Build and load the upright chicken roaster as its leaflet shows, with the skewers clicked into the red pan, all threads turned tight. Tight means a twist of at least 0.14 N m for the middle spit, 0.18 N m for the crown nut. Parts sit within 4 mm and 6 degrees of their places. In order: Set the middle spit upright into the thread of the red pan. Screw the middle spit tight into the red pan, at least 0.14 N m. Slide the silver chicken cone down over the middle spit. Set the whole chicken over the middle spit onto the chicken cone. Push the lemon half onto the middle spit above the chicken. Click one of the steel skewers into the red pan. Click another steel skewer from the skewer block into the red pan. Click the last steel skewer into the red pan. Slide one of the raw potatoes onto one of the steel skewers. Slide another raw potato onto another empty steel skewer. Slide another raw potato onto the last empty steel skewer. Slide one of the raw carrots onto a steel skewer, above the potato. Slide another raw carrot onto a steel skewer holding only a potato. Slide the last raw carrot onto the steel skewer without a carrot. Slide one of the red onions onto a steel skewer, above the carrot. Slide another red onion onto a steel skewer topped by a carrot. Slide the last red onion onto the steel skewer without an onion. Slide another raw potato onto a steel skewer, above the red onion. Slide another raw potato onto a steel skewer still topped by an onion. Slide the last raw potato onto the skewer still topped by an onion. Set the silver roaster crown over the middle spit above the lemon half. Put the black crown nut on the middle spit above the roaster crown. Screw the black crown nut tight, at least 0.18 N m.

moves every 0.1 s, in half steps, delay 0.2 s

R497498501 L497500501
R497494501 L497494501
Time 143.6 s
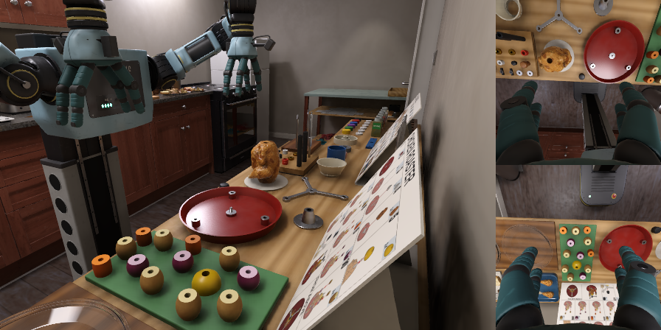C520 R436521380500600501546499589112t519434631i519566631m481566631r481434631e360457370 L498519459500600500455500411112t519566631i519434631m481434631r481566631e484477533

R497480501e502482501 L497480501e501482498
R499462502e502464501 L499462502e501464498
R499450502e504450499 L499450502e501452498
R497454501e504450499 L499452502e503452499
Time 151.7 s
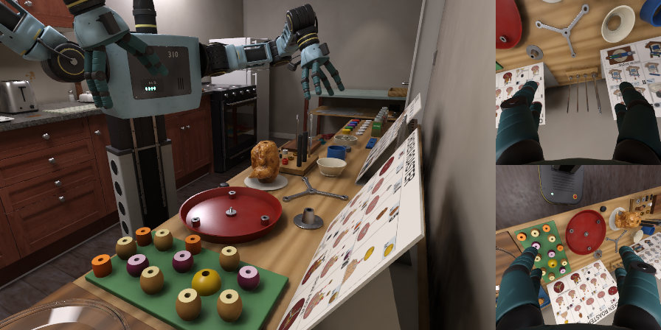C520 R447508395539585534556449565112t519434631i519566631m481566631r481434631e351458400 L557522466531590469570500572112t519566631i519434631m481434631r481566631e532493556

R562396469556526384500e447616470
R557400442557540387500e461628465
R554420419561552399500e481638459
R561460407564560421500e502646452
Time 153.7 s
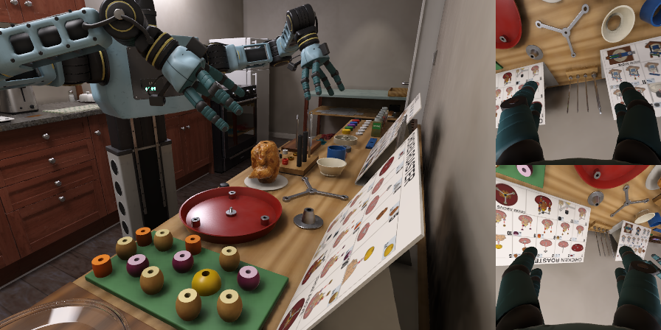C520 R491521385569572505491502600112t519434631i519566631m481566631r481434631e380500372 L557522466531590470570500572112t519566631i519434631m481434631r481566631e532493556

R430498499452416557500e538456501
R429490498463420555500e531458503
R431484497472426549500e528464504
R436480496479434546500e524468504
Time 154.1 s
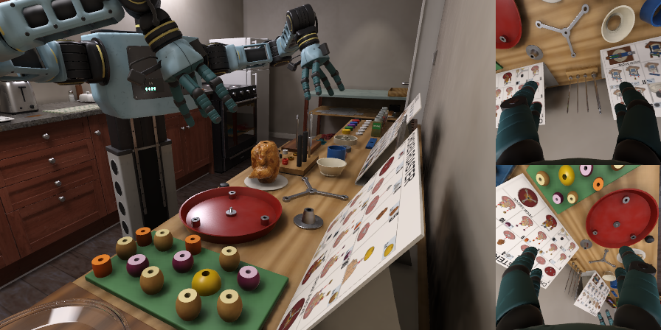C520 R479523385537593503439522576112t519434631i519566631m481566631r481434631e386492372 L557522466531590469570500572112t519566631i519434631m481434631r481566631e532493556

R444478497486442540500e524474504
R452480498490452533500e520476505
R463482497493462525500e518480504
R471486498496474518500e509486503
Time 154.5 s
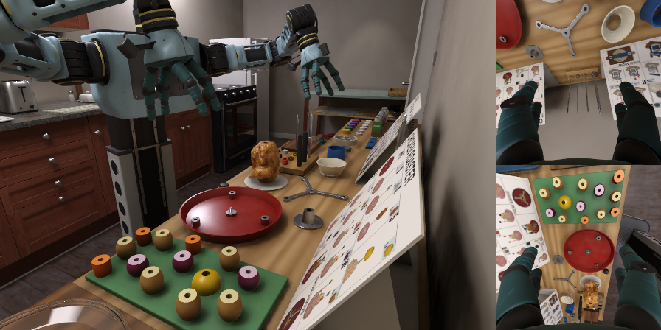C520 R468520385511599501411509544112t519434631i519566631m481566631r481434631e389487373 L557522466531590470570500572112t519566631i519434631m481434631r481566631e532493556

R482490498498484512500
R489496500
hold
hold
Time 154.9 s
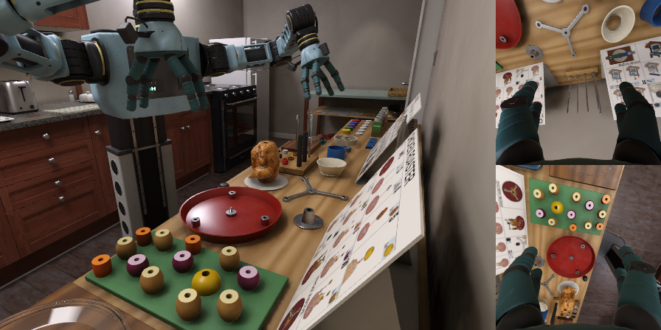C520 R463518384501600500405501530112t519434631i519566631m481566631r481434631e390485373 L557522466531590470570500572112t519566631i519434631m481434631r481566631e532494556

R498498499500500500500
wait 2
R497500501 L534522493500496500500t500488500i500512500m500512500r500488500
L572546483500490500500
L607572472500486500500t500489500i500511500m500511500r500489500
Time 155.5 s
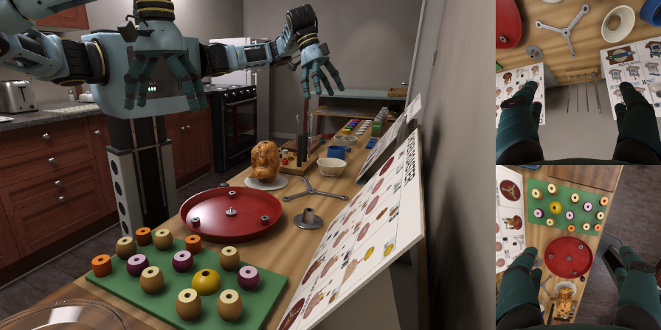C520 R463517384500600500404500529112t519434631i519566631m481566631r481434631e390485373 L558522466531590469570500572112t519565631i519434631m481434631r481566631e532494556

L626582468501484498500t500489499i500510499m500510499r500490499
L629586465499484497500t500489500i500511500m500511500r500489500
L624582468499484496500t500489500i500511500m500511500r500489500
L602572470499486496500t500488500i500512500m500512500r500488500
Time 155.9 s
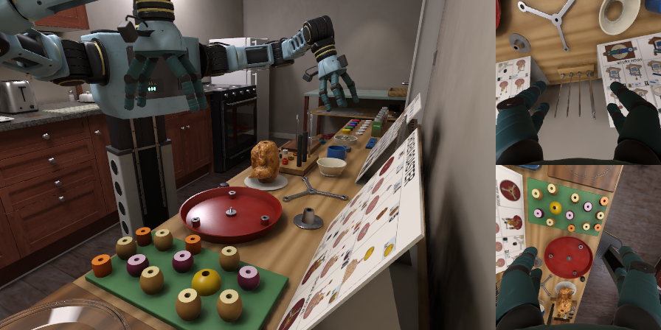C520 R463518384500600500404500529112t519434631i519566631m481566631r481434631e390485373 L576534461533590472564500577083t519549631i519449631m481449631r481551631e536496547

L580558473t500488500i500511500m500511500r500489500
L549538481t500488500i500511500m500511500r500489500
L527520489499498497500t500488500i500512500m500512500r500488500
L510508495t500488500i500512500m500512500r500488500
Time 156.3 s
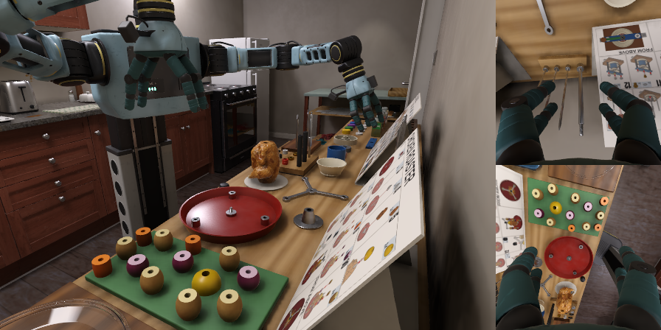C520 R463518384500600500404500529112t519434631i519566631m481566631r481434631e390485373 L593546456535590475559500581055t519534631i519463631m481463631r481537631e539499537

Lt500495500i500512500m500512500r500488500
Lt500495500i500506500m500506500r500494500
Lt500499500
Lt500492498i500509497m500509497r500491497
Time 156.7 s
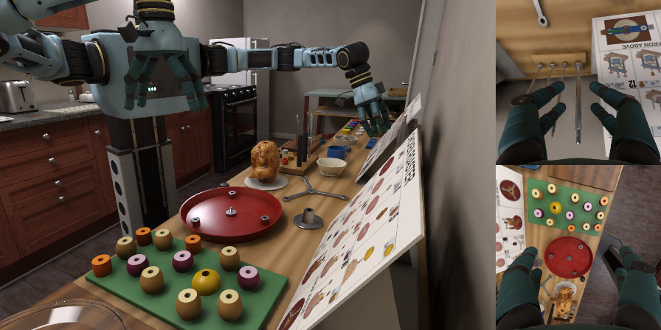C520 R463518384500600500404500529112t519434631i519566631m481566631r481434631e390485373 L596548455536590475558500581030t519523631i519476631m481476631r481524631e539499536

Lt500499499i500502499m500502499r500498499
Lt500501500i500501500m500501500r500499500
Lt500503501
hold
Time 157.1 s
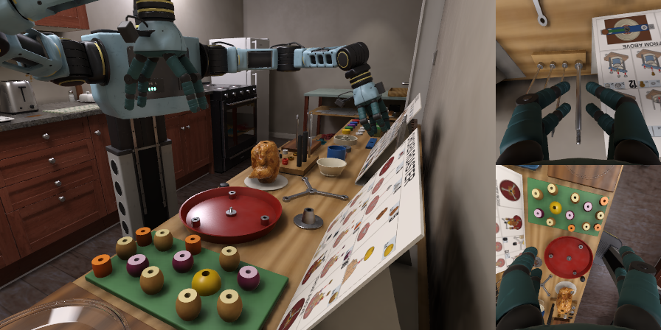C520 R463518384500600500404500529112t519434631i519566631m481566631r481434631e390485373 L596548454536590475558500581021t519518630i519481630m481481630r481519630e539499536

hold
L517502489
L533506478500498500500
L547510468
L547510468
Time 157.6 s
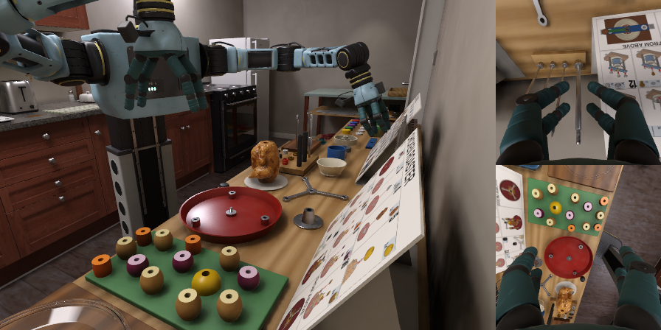C520 R463517384500600500404500529112t519434631i519566631m481566631r481434631e390485373 L597548454536590474558500581025t519521631i519480631m481480631r481520631e540499533

L533506478
hold
hold
hold
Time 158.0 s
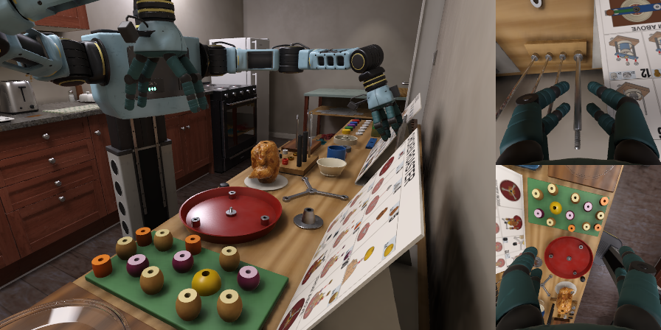C520 R463518384500600500404500529112t519434631i519566631m481566631r481434631e390485373 L605550449535590475557500582025t519521631i519480631m481480631r481520631e540500525

hold
hold
hold
Lt500502500i500498500m500508500r500492500
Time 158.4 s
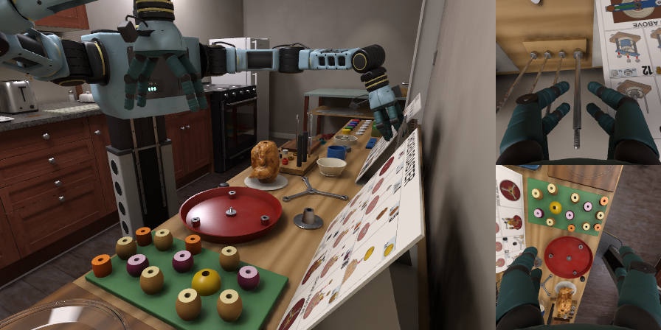C520 R463517384500600500404500529112t519434631i519566631m481566631r481434631e390485373 L605550449536590475557500582025t519521631i519480631m481480631r481520631e540500525

Lm500516497r500484497
Lm500516497r500484497
Lm500513496
Lm500518494r500483494
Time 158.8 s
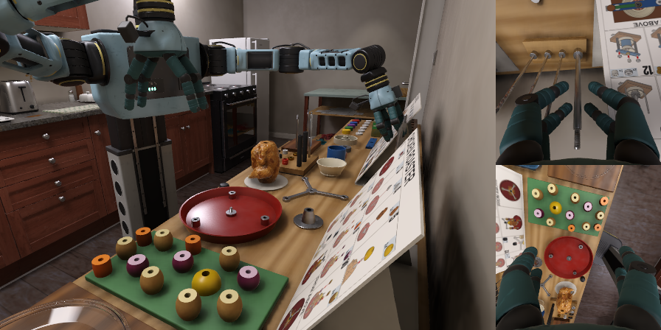C520 R463518384500600500404500529112t519434631i519566631m481566631r481434631e390485373 L605550449536590475557500582028t519522631i519478631m481488630r481512630e540500525

Lm500518493r500482493
hold
hold
hold
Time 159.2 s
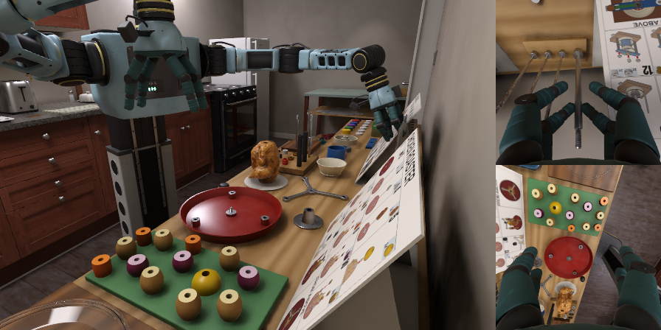C520 R463518384500600500404500529112t519434631i519566631m481566631r481434631e390485373 L605550449536590475557500582029t519522631i519478631m481489632r481511631e540500525

hold
hold
L500500500
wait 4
L497472501
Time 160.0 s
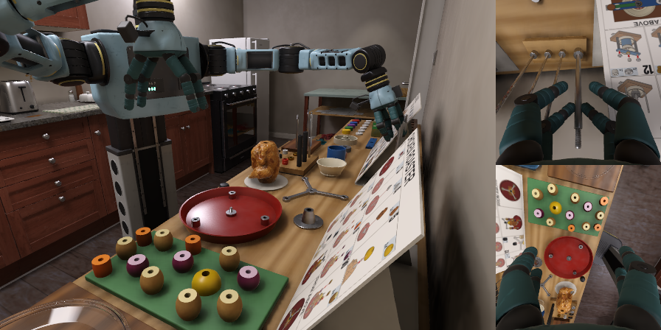C520 R463518384500600500404500529112t519434631i519566631m481566631r481434631e390485373 L605550448536590475557500582029t519522631i519478631m481489632r481511631e540500525

L497448501
L492436499e499472496
L483444500
L473462499
L460478492
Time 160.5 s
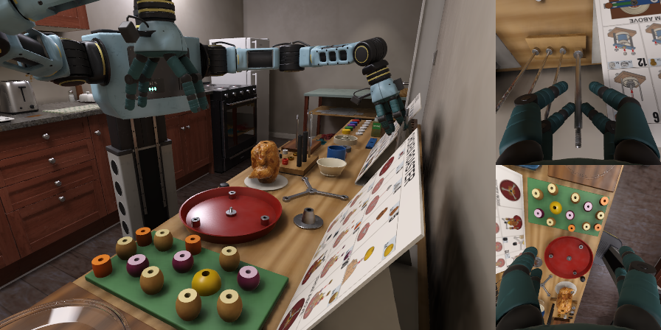C520 R463518384500600500404500529112t519434631i519566631m481566631r481434631e390485373 L605543448536590475557500582029t519522631i519478631m481489632r481511632e540497525

L441492487500498500500
L423496483
L401496480
L381496477499498502500
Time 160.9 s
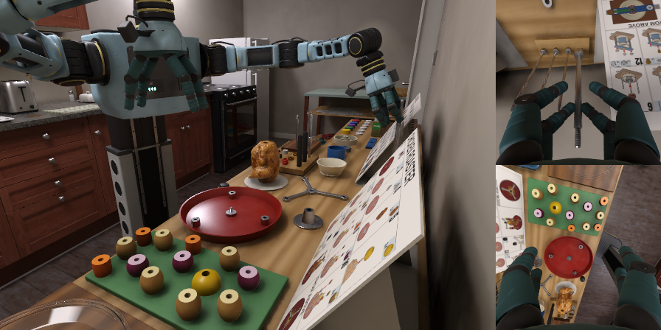C520 R463518384500600500404500529112t519434631i519566631m481566631r481434631e390485373 L598539447536590475557500582029t519522631i519478631m481489632r481511632e540496528

L365496473499496502500
L354498469e500492494
L348498467500496500500e501492485
L344498468e501486473
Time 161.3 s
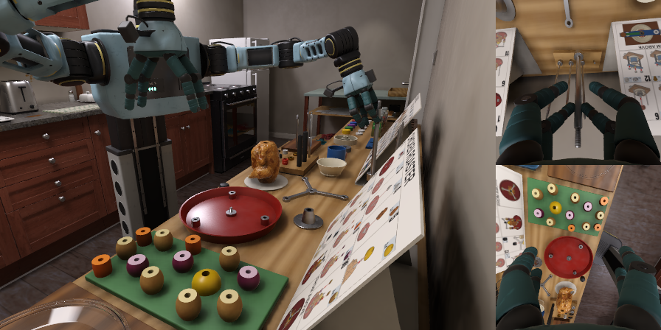C520 R463518384500600500404500529112t519434631i519566631m481566631r481434631e390485373 L578539443537590476555500583029t519522631i519478631m481489632r481511632e540495531

L340498466501496503500
L340496466
L340498466501496503500
L342498467
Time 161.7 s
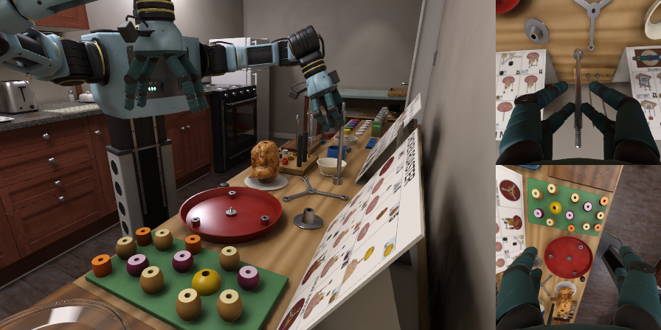C520 R463518384500600500404500529112t519434631i519566631m481566631r481434631e390485373 L552539437537590477553500585029t519522631i519478631m481489632r481511632e540493524

L342498467499496502500
L342498467e479486397
L346502468499496502500
L351504471
